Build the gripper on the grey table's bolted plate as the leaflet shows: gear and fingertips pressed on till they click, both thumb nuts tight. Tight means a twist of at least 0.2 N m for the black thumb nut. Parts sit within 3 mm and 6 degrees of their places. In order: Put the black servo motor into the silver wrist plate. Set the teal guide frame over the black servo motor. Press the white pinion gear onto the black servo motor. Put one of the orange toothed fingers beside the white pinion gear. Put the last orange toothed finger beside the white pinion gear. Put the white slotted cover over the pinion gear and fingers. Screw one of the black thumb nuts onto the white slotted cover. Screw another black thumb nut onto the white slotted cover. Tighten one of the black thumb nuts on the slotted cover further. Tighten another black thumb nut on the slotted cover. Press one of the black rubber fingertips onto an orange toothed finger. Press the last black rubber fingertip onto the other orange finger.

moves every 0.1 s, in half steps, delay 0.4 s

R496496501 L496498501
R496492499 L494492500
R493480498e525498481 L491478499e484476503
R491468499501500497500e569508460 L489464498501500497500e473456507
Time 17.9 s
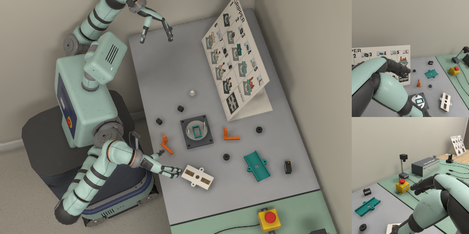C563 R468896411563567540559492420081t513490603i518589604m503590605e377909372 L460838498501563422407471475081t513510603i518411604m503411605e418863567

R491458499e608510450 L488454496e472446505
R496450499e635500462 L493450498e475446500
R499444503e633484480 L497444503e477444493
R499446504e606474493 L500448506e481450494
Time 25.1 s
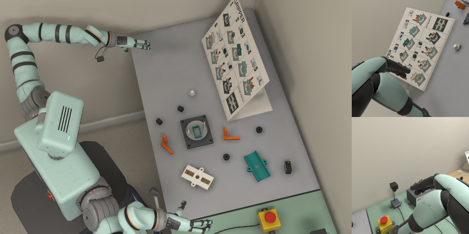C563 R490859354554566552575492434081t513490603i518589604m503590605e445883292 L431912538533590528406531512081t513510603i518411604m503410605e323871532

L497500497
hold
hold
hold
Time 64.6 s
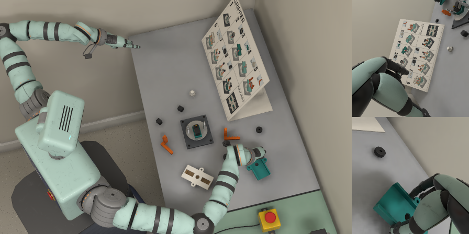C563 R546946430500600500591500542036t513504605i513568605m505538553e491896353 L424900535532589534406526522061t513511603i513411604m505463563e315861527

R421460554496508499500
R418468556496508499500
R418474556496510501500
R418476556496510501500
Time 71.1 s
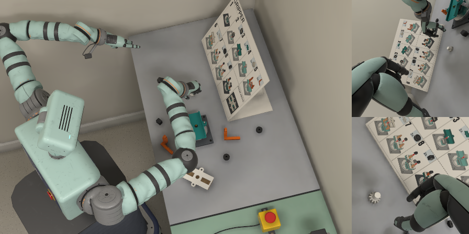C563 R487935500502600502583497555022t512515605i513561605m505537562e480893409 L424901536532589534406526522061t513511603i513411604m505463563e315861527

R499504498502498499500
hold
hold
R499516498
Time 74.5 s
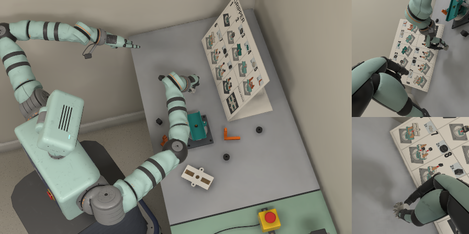C563 R486944510500600500574500567002t513529604i513551605m505537556e471895419 L423901536532589534406526522061t513511603i513411604m505463563e315861527

R504450425502500499500
R506458411
R507466404
R507472403497500499500
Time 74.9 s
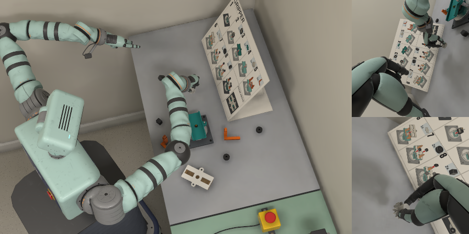C563 R486939506500600500574500567003t513529604i513551605m505538553e477893412 L424901536532589533406526522061t513511603i513411604m505463563e315861527

R507480403497502499500e535486418
R506488407
R506498418498500501500
R505508439
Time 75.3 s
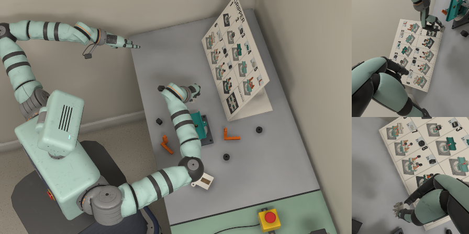C563 R488931489501600502574498567003t513529604i513551605m505538553e486892399 L424900535532589534406526522061t513511603i513411604m505463563e315861527

R502514463
R500510483
hold
R499498496
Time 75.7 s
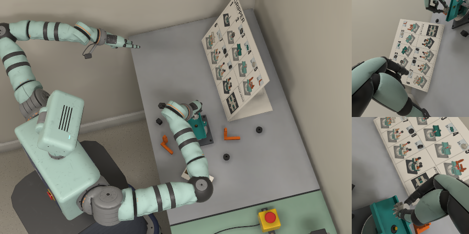C563 R489929469503600502575497567003t513529604i513551605m505538553e492891381 L424900536532589534406526522061t513511603i513411604m505463563e315861527

hold
hold
R499502498
R499506498502502499500
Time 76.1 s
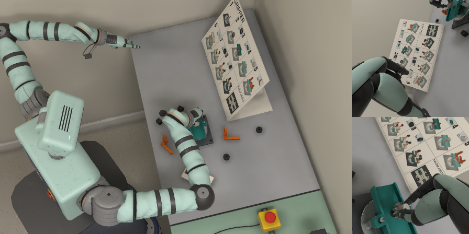C563 R489931465502600501575497567003t513529604i513551605m505538553e493892377 L424901536532589534406526522061t513511603i513411604m505463563e315861527

R499506498
R499504498
R499504498
R499504496
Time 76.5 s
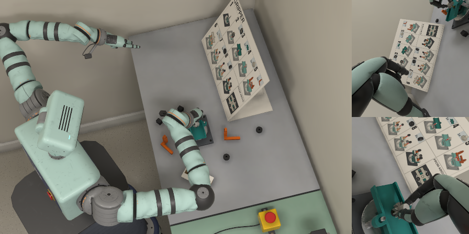C563 R489932465502600501575497566003t513529604i513551605m505538553e493892377 L424900535532589534406526522061t513511603i513411604m505463563e315861527

R499504496
R499504498
R499502498
hold
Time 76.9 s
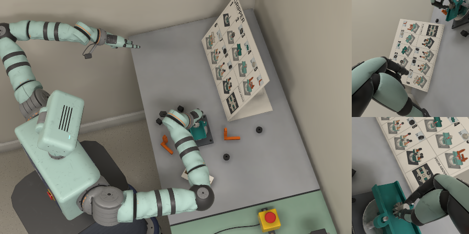C563 R489934465502600502575497566003t513529604i513551605m505538553e493893377 L424901536532589534406526522061t513511603i513411604m505463563e315861527

hold
R499502496
R499504496
R499506498
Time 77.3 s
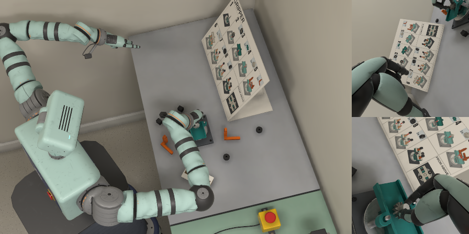C563 R489935465502600502575497566003t513529604i513551605m505538553e492894377 L424901536532589534406526522061t513511603i513411604m505463563e315861527

R499510498
R499512498
R501514497 L501498497498500501500
R501514497
hold
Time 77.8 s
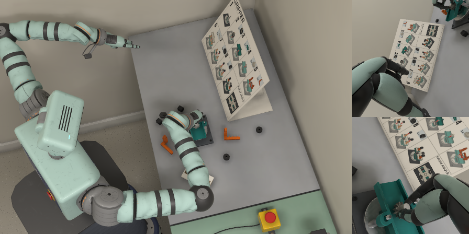C563 R489936465503600502575497566003t513529604i513551605m505538553e492895377 L423900535532589534406526522061t513511603i513411604m505463563e315861527

R501506496
R501500496
R501494497
R499490496
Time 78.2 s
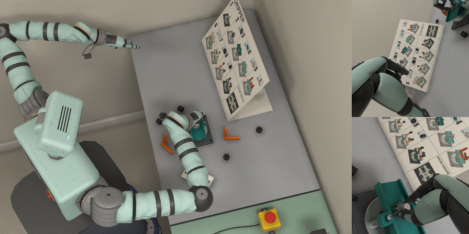C563 R489936465503600502575496566003t512529604i513551605m505538553e492895377 L423901535532589533406526522061t513511603i513411604m505463563e315862527

hold
R499492496
L497496497
hold
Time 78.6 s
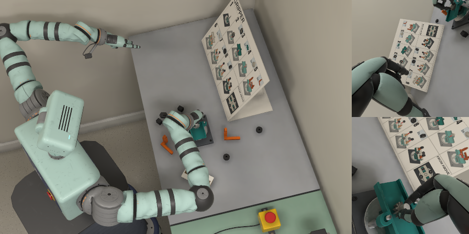C563 R490936465502600502575497566003t513529604i513551605m505538553e492895377 L424901536532589533406526522061t513511603i513411604m505463563e315862527

hold
R499500498
R499502498t501506498i501494498
Rt500502499i500498499
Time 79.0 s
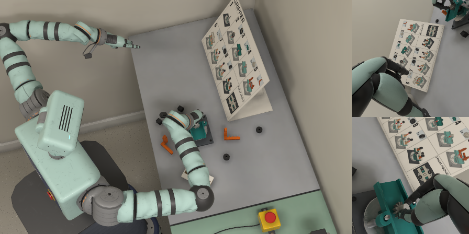C563 R489935465503600502575497566003t513529604i513551605m505538553e492894376 L424900535532589533406526522061t513511603i513411604m505463563e315861527

Rt500499500i500501500
Rt500499500i500501500
Rt500498500i500502500
Rt500498500i500502500
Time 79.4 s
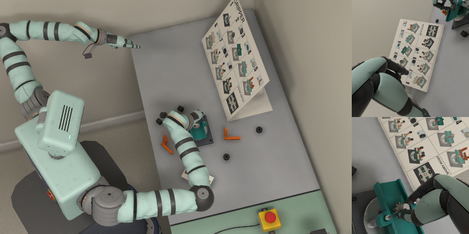C563 R489935465502600502575497566003t513529605i513551605m505538553e492894376 L424901535532589533406526522061t513511603i513411604m505463563e315861527

Rt500494500i500505500m500500501
Rm500501503
Rm500500504
Rm500500505
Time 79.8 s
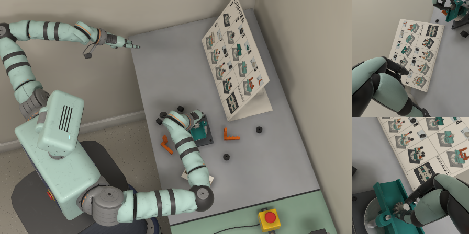C563 R489935465502600502575497566007t513526605i513554605m505538553e492894376 L424901535532589533406526522061t513511603i513411604m505463563e315861527

hold
Rm500500502
Rm500500502
hold
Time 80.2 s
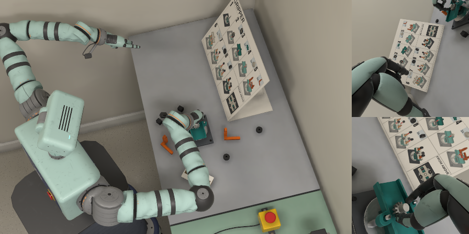C563 R489935465502600502575497566014t513522605i513558605m506538556e492894376 L424901535532589533406526522061t513511603i513411604m505463563e315861527

hold
R499480496m500500501
R492464494503498501500t500497500i500502500
R466466486510498509500t500496500i500503500
R437476475518496517500t500497500m500499501
R416492465525494523500
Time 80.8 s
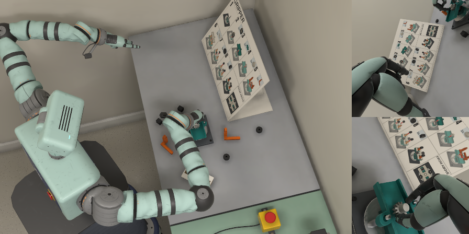C563 R489935465502600502575497566014t513521605i513558605m506538560e492894376 L424901535532589533406526522061t513511603i513411604m505463563e315861527

R407506464526494527500m500499501
R412518467522494526500
R424522471519494525500
R446526478515496520500
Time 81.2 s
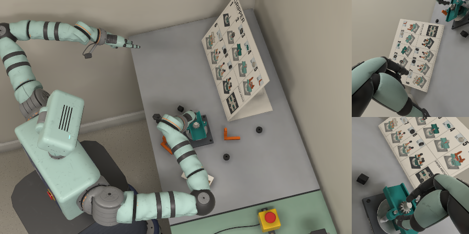C563 R479929462494599512574496567019t512518605i513561605m506537561e493893372 L424901536532589533406526522061t513511603i513411604m505463563e315861527

R468526486509498514500
R485516493505498509500
hold
hold
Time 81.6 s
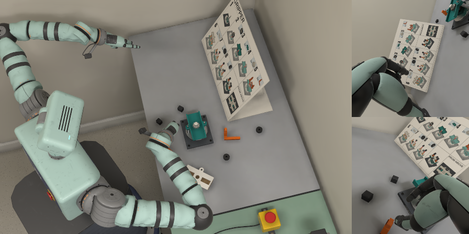C563 R461933456475593527571499570018t512518605i513561605m506537562e491902363 L424901535532589533406526522061t513511603i513411604m505463563e315862527

hold
hold
R499518498
R499538498
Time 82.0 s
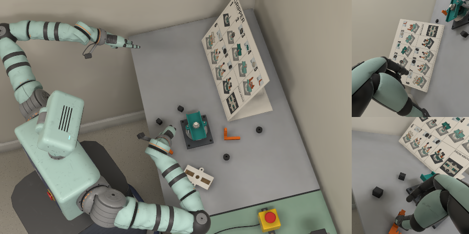C563 R458936455470591530571500571018t512518605i513561605m506537562e489907359 L424901535532589533406526522061t513511603i513411604m505463563e315862527

R499538498
R499528496
R499514498
R499502498
hold
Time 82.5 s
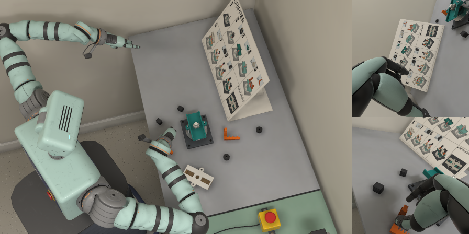C563 R458942455470591530571500571019t512518605i513561605m506537562e488910358 L424901535532589533406526522061t513511603i513411604m505463563e315862527

Rt500503500i500497500
Rt500505500i500495500
Rt500505500i500495500
Rt500505500i500495500
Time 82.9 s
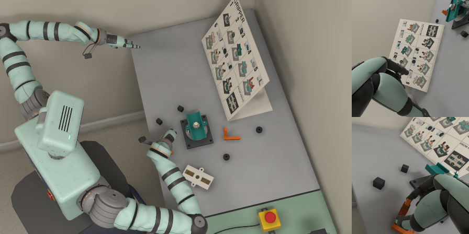C563 R458945455470591530571500571018t512518605i513561605m506537562e486913357 L424901535532589533406526522061t513511603i513411604m505463563e315862527

R499498498t500504500i500495500
Rt500504500i500495500
Rt500504500i500494500
Rt500505500i500494500
Rt500503499i500496499
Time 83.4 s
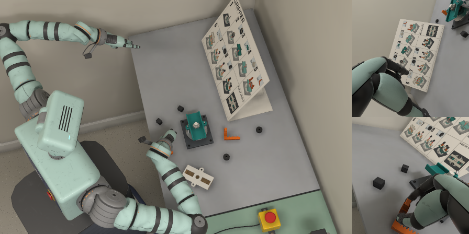C563 R458945455470591530571500571010t513524605i513555606m506537562e486913357 L424901535532589533406526522061t513511603i513411604m505463563e315862527

Rt500507498i501493497m500500498
R499496498m500500497
R499490498t501510497i502491497
R499480498i501491498m500500497
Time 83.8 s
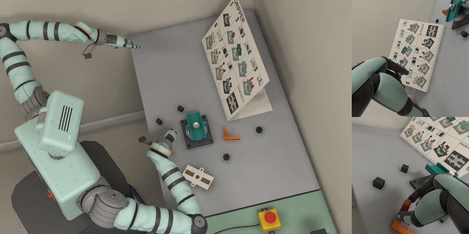C563 R458945455470591530571500571006t513526605i513551606m506537562e486913357 L424901535532589533406526522061t513511603i513411604m505463563e315862527

R499470498t501509498
R499466498
R499476496m500500497
hold
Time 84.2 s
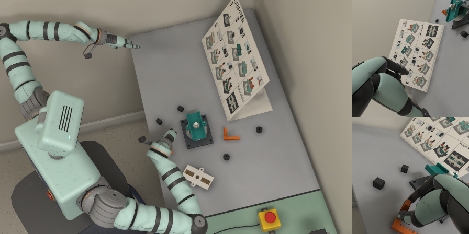C563 R458945455470591530571500571005t512526605i513551605m506537559e487912357 L424901535532589533406526522061t513511603i513411604m505463563e315862527

hold
hold
R505476502499508498500
R513454508499514498500
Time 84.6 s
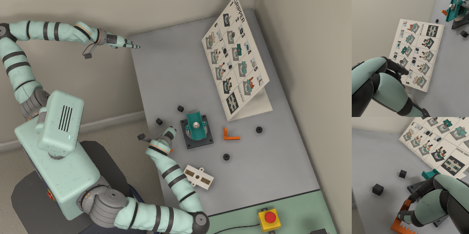C563 R458939455470591530571500571005t512527605i513551606m506537557e488909358 L424901535532589533406526522061t513511603i513411604m505463563e315862527

R527444518497522499500
R543444527497530497500
R554448534499532496500
R557458537499534498500
